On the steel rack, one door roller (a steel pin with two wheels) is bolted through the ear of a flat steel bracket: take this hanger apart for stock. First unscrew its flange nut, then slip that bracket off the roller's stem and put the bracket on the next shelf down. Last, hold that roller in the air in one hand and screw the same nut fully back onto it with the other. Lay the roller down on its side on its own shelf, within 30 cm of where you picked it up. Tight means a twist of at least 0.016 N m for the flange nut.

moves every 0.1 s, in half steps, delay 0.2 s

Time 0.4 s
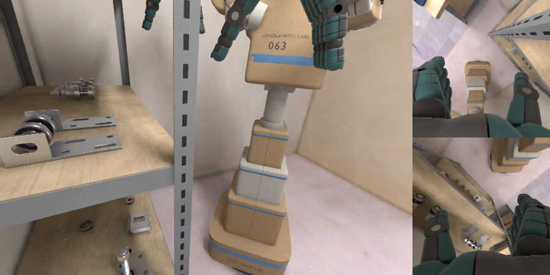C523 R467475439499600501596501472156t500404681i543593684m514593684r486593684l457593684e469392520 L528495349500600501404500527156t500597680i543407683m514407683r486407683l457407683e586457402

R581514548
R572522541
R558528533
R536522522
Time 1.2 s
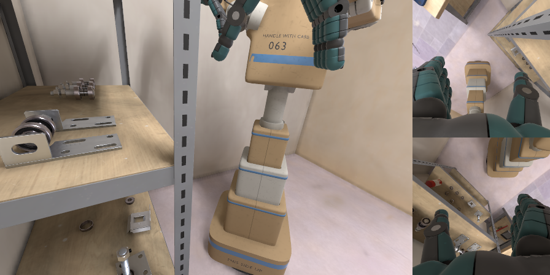C523 R490482451499600501596501472156t500404681i543593684m514593684r486593684l457593684e464400528 L528495349500600501404500527156t500597680i543407683m514407683r486407683l457407683e586457402

hold
hold
R505496506
R506494509
hold
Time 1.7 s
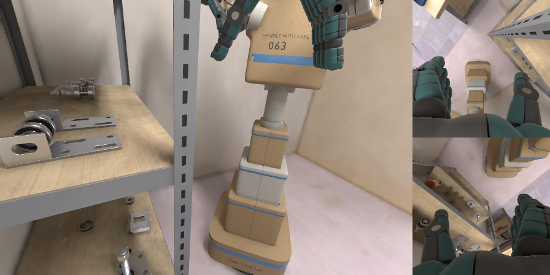C523 R490482451499600501596501472156t500404681i543593684m514593684r486593684l457593684e464400528 L528495349500600501404500527156t500597680i543407683m514407683r486407683l457407683e586457402

hold
hold
hold
R502500504 L506500505
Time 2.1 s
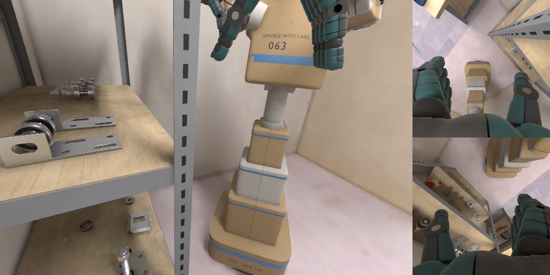C523 R490482452500600501596501472156t500404681i543593684m514593684r486593684l457593684e462402528 L528495349500600501404500527156t500597680i543407683m514407683r486407683l457407683e586457402

R502510504e506506495 L506510505e496496502
R502524504e505522496 L505526506e496512502
R502538504e499538494 L505540506e496526502
R502548504e493546492 L505548504e496532502
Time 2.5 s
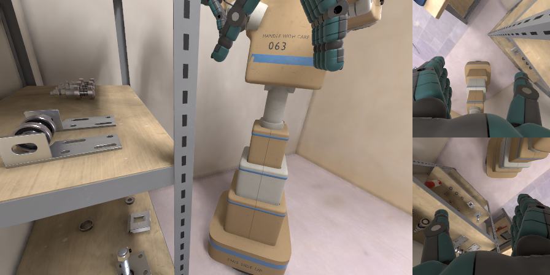C523 R490483452500600501596501472156t500404681i543593684m514593684r486593684l457593684e463402528 L528496349500600501404500527156t500597680i543407683m514407683r486407683l457407683e586458402

R502548504e493548492 L505548504e497532500
R502540504e494546495 L505540504e497528500
R504534505e495544496 L506536505e497524500
R504534505e494544495 L506536505e496522499
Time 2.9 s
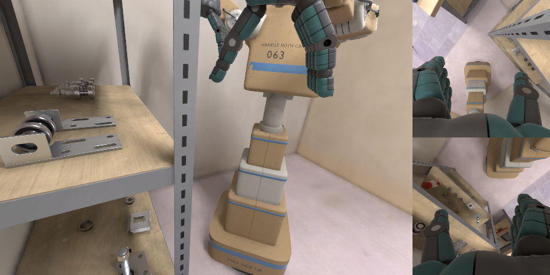C523 R490493451500600501596501472156t500404681i543593684m514593684r486593684l457593684e462412527 L528506349500600501404500527156t500597680i543407683m514407683r486407683l457407683e585468402

R502534504e494546495 L506536505e496522499
R502534504e494548495 L505536504e496522499
R502538504e492552494 L505542504e496524499
R501538506e489554494 L505542504e496526499
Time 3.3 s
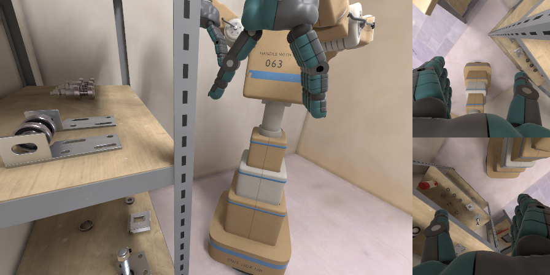C523 R490502452500600501596501472156t500404681i543593684m514593684r486593684l457593684e461422527 L528515349500600501404500527156t500597680i543407683m514407683r486407683l457407683e585477402

R501536506e488556493 L505540504502500501500e496524499
R502528504e489556494 L506532505e496520499
R502514504e492542497 L506518505500500500500e496508499
Re497520498
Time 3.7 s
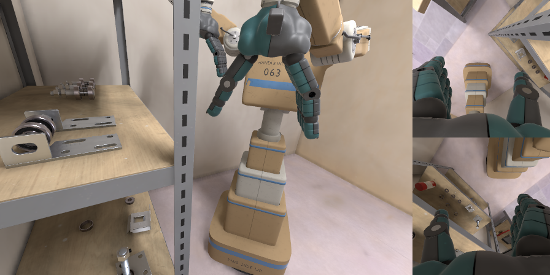C523 R490511452500600501596501472156t500404681i543593684m514593684r486593684l457593684e458434527 L528525349500600502404500527156t500597680i543407683m514407683r486407683l457407683e585486402

hold
R502498507
hold
hold
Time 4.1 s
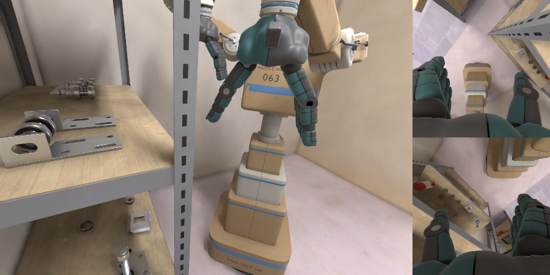C523 R490513451500600501596501472156t500404681i543593684m514593684r486593684l457593684e457439527 L528527349500600502404500527156t500597680i543407683m514407683r486407683l457407683e585489401

hold
R504502498498498499500
R510510490495496494500
R517518480492496487500
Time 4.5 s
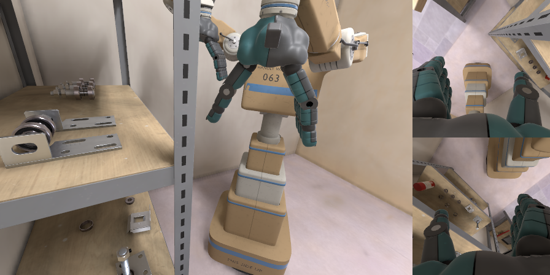C523 R490513452500600501596501472156t500404681i543593684m514593684r486593684l457593684e457440527 L528527349500600502404500527156t500597680i543407683m514407683r486407683l457407683e585489401

R523528470489496482500
R530534460485496476500e476536485
R539538452482494471500e468552483
R542542444475496466500e466570485
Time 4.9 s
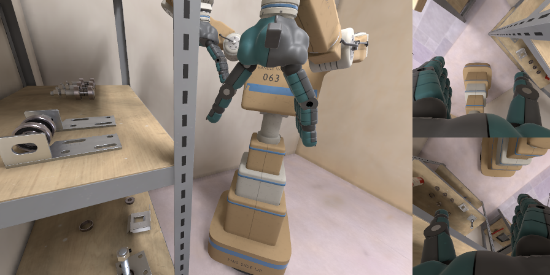C523 R493518446509600496596491475156t500404681i543593684m514593684r486593684l457593684e454444525 L528527349500600502404500527156t500597680i543407683m514407683r486407683l457407683e585489401

R544542438472500464500e463584492
R544540435469502462500e464594498
R542538434464508458500e475602504
R535532434462514457500e479608514
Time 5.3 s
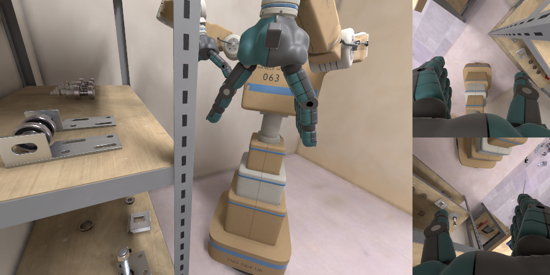C523 R502527434532593481591465480156t500404681i543593684m514593684r486593684l457593684e448456522 L528527349500600502404500527156t500597680i543407683m514407683r486407683l457407683e585489401

R521526436461518458500
R506524439459526462500
R488522446458534463500
R471520458460538467500
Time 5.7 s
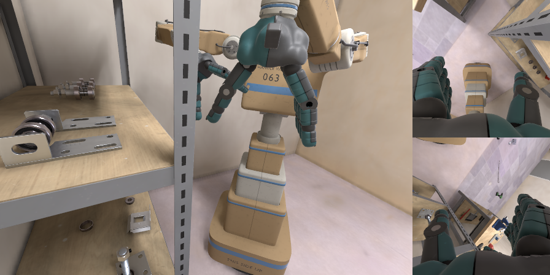C523 R509535418555571455574434486156t500404681i543593684m514593684r486593684l457593684e443479525 L528527349500600502404500527156t500597680i543407683m514407683r486407683l457407683e585490401

R452522471460544473500
R435524484464548478500
R423528500469552482500
R415530516472554487500
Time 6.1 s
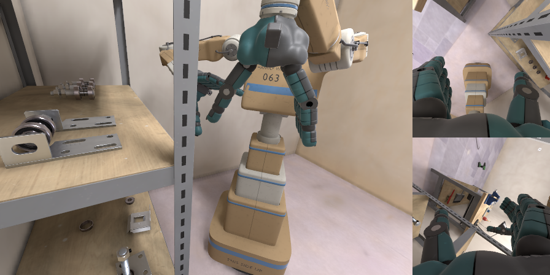C523 R502541408551539424553415492156t500404681i543593684m514593684r486593684l457593684e447501537 L528527349500600502404500527156t500597680i543407683m514407683r486407683l457407683e585490401

R410530533479554492500
R411532545482552494500
R416532555486548499500
R424530561489544502500
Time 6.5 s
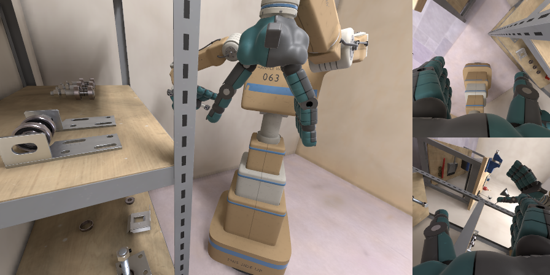C523 R484548410521517404540409492156t500404681i543593684m514593684r486593684l457593684e460518553 L528527349500600502404500527156t500597680i543407683m514407683r486407683l457407683e585489401

R436526559492540501500
R448520553493534502500
R461514546496526502500
R474510535499518502500
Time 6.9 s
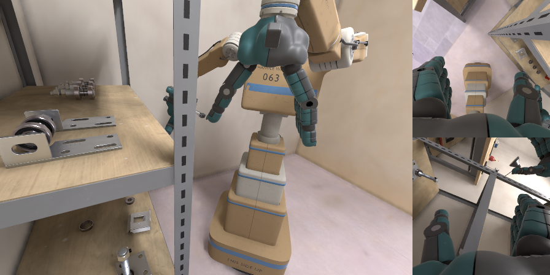C523 R467554422489508401538408488156t500404681i543593684m514593684r486593684l457593684e474524566 L528527349500600502404500527156t500597680i543407683m514407683r486407683l457407683e585489401

R486504522499512502500
hold
hold
hold
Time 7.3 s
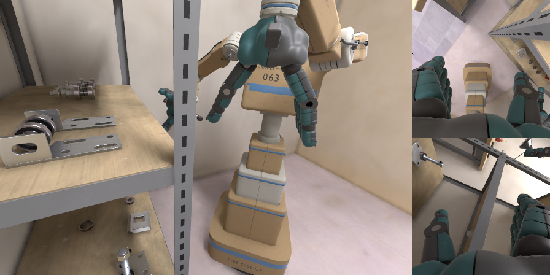C523 R460557430474506404537408484156t500404681i543593684m514593684r486593684l457593684e480526571 L528527349500600502404500527156t500597680i543407683m514407683r486407683l457407683e585489401

hold
hold
R503496500
hold
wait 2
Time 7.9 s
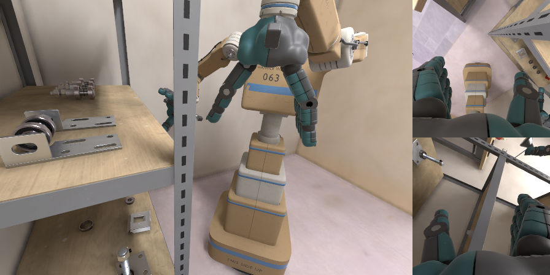C523 R460557430474506404537408484156t500404681i543593684m514593684r486593684l457593684e481526571 L528527349500600502404500527156t500597680i543407683m514407683r486407683l457407683e585489401

R504486488497500488500t500505500i500495500m500495500r500495500l500495500 L502502494500498513500t500494500i500506500m500506500r500506500l500506500
R508474473492500471500t500511500i500489500m500489500r500489500l500489500 L498508483502496524500t500489500i500511500m500511500r500511500l500511500
R513458460487500458500t500504501i500499500m500499500r500499500l500499500 L499514472502492534500t500488500i500512500m500512500r500512500l500512500
R514446455483500452500t500509503i500498501m500498501r500498501l500498501 L498514469502490541500t500490500i500511500m500511500r500511500l500511500
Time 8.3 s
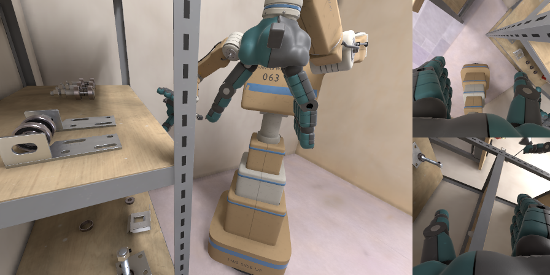C523 R460556428474506404531406486156t500406681i543590684m514590684r486590684l457590684e480526570 L527528348495600502404494526156t500594681i543410684m514410684r486410684l457410684e586491401

R516434452479502452500t500501499i500498500m500498500r500498500l500498500 L503512470501488546500t500490499i500511500m500511500r500511500l500511500
R513428452477504450500i500496500m500496500r500496500l500496500 L508508473499486544500t500490500i500511500m500511500r500511500l500511500
R512422454476506449500t500500498 L514504478499484544500t500490500i500511500m500511500r500511500l500511500
R509422454477508450500t500501498i500497499m500497499r500497499l500497499 L519502482500484543500t500490500i500511500m500511500r500511500l500511500
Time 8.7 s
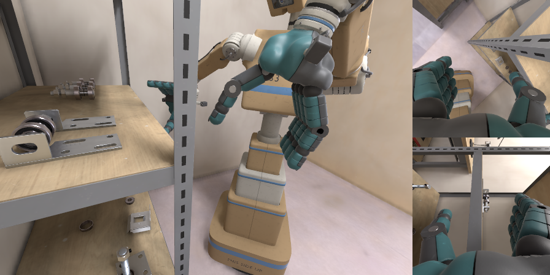C523 R462544417474502404495400499147t500413682i543585684m514585684r486585684l457585684e475529563 L526531341465594501408465519132t500581681i543424684m514424684r486424684l457424684e596505396

R505426454480510450500t500501500i500501500m500501500r500501500l500501500 L527502488499482542500t500490500i500511500m500511500r500511500l500511500
R502432451481512448500t500509503i500497501m500497501r500497501l500497501 L532500494499482542500t500490500i500511500m500511500r500511500l500511500
R496440445484512448500t500501500i500499500m500499500r500499500l500499500 L537500500500482543500t500490500i500504500m500504500r500504500l500504500
R491450438488512449500t500505501i500498500m500498500r500498500l500498500 L541498508500480543500t500490500i500504500m500504500r500504500l500504500
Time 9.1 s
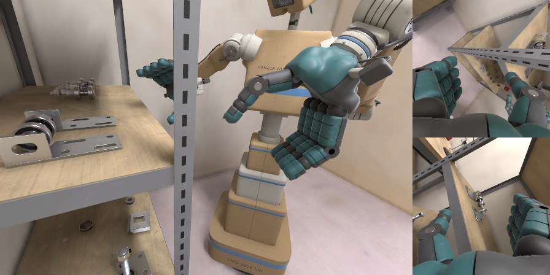C523 R463529406467499406458411516144t500414681i543584684m514584684r486584684l457584684e471537551 L530532337438578493421439508108t500571681i543437684m514437684r486437684l457437684e609523397

R477462428496516449500t500512502i500495501m500495501r500495501l500495501 L545496516502480541500t500499500i500501500m500501500r500501500l500501500
R464472418501520448500t500522504i500492502m500492502r500492502l500492502 L546492525502480541500t500494500i500505500m500505500r500505500l500505500
R450480407504524451500t500496498i500500499m500500499r500500499l500500499 L547488530502482541500t500498500i500502500m500502500r500502500l500502500
R437486405508528453500t500497499i500501499m500501499r500501499l500501499 L549486534503482542500t500497500
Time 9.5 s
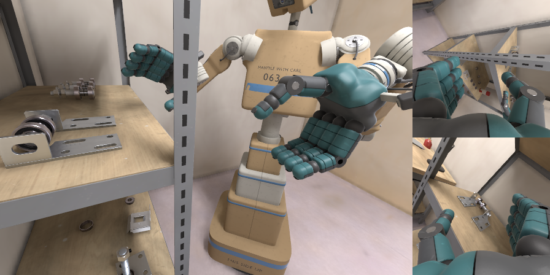C523 R459520391456508410430435529133t500421683i543580685m514580685r486580685l457580685e469549526 L538531339419556482444418497097t500564681i543441684m514441684r486441684l457441684e624542405

R431488406511530456500t500487496i500505498m500505498r500505498l500505498 L552484537506482542500t500500499
R430488410510534457500 L556480542506482542500t500492500i500504500m500504500r500504500l500504500
R436486419511536458500 L558476543504482541500t500499500i500500499m500500499r500500499l500500499
R441486426514536461500 L560476543504482541500t500497500i500502500m500502500r500502500l500502500
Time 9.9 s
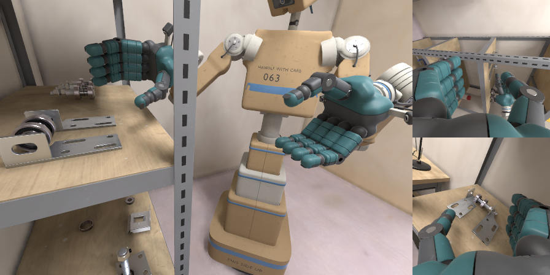C523 R444519370445531422418461542134t500421682i543580684m514580684r486580684l457580684e468549489 L548528346409530471472405488092t500562681i543444684m514444684r486444684l457444684e638558420

R451486436516538462500 L563474540506482542500t500501500i500498500m500498500r500498500l500498500
R459488444516540462500 L566474535506482542500i500499500m500499500r500499500l500499500
R466492455516540465500 L568476529504480541500
R470502463517538470500 L570478527504480538500
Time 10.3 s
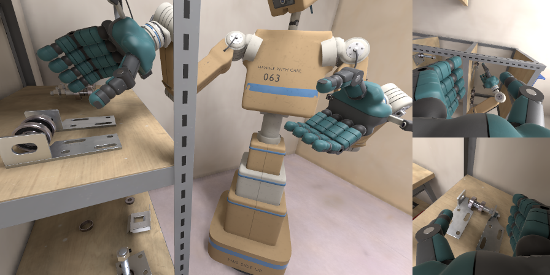C523 R432517355440556443424480561139t500416680i543581684m514581683r486581684l457581684e471535458 L561522355409504458504402483089t500559681i543445684m514445684r486445684l457445684e649569439

R470518473516530479500 L562480521503482532500
R473530482511520488500 L549486512502486524500
R480526493 L526492505502492514500
R490510500500504500500 L509498502
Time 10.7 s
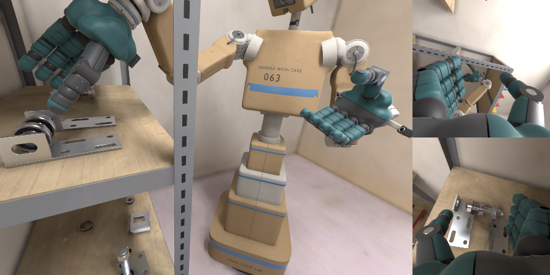C523 R425519347442574465437487577140t500416680i543581683m514581683r486581683l457581683e477517438 L575518360418483446531407482090t500559681i543444684m514444684r486444684l457444684e656574458

R496502505499502502500 L502498501
hold
hold
hold
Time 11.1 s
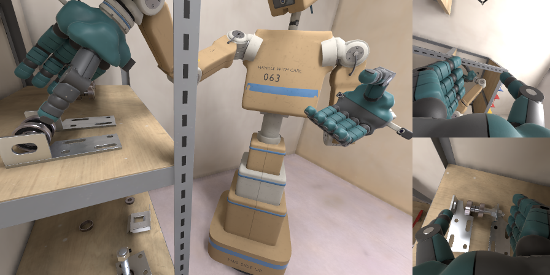C523 R424522346442575468439487578140t500416680i543581683m514581683r486581683l457581683e478514436 L577517360420480444535408482090t500559681i543444684m514444684r486444684l457444684e656574462

R499498504 L503496502
hold
R501496506
L503496502
hold
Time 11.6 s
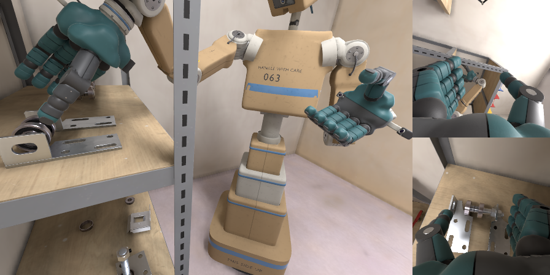C523 R423523347442574468440486578140t500416680i543581683m514581683r486581683l457581683e478515436 L577517360420480444535408482090t500559681i543444684m514444684r486444684l457444684e657574462

hold
R490512503t500502500i500499500m500499500r500499500l500499500
R479526504t500507502i500497501m500497501r500497501l500497501
R472534504t500502500i500499500m500499500r500499500l500499500
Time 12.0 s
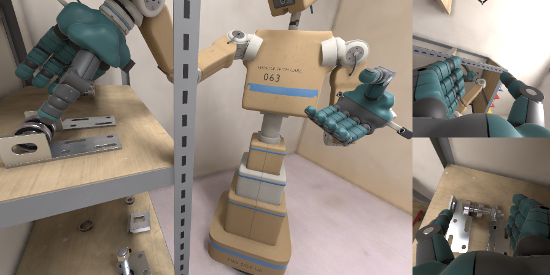C523 R423523347441574468440486578140t500416680i543581683m514581683r486581683l457581683e478515437 L577517360420480444535408482090t500559681i543444684m514444684r486444684l457444684e657574462

R474530501t500507502i500497501m500497501r500497501l500497501
R481526498t500499500i500499500m500499500r500499500l500499500
R486518495t500503500
R489512494t500506501i500498500m500498500r500498500l500498500
